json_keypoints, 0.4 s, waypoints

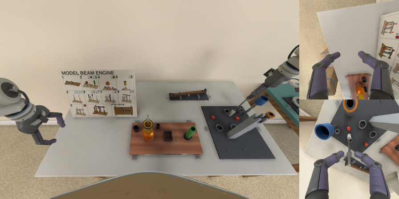R 442 -494 982, 9 7 -99, -59 81 0, 25, tips 0 -21 146, 0 21 146. L 268 372 952, 0 0 -100, 100 -8 0, 47, tips 0 32 146, 0 -31 147. Base. Head 0 52. Camera 95 -1 1386, 62 0 -79, 0 -100 0
{"right": {"points": [431.1, -502.8, 1100.9, 455.8, -512.5, 981.7, 429.1, -475.8, 981.8], "thumb": [0.0, -21.1, 146.0], "index": [0.0, 20.9, 146.4]}, "left": {"points": [268.1, 372.2, 1072.3, 301.0, 370.0, 952.2, 234.6, 375.0, 952.4], "thumb": [0.0, 32.0, 146.0], "index": [0.0, -31.2, 146.9]}, "base": [0.0, 0.0, 0.000], "head": [0.000, 0.900]}

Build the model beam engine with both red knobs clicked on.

{"right": {"points": [430.7, -502.9, 1100.3, 452.5, -508.6, 981.1, 431.8, -480.1, 981.2], "thumb": [0.0, -16.1, 146.0], "index": [0.0, 15.9, 146.4]}, "left": {"points": [268.3, 372.3, 1072.2, 301.2, 369.9, 952.1, 234.7, 374.9, 952.3], "thumb": [0.0, 32.3, 145.9], "index": [0.0, -31.8, 146.9]}, "head": [-0.003, 0.900]}
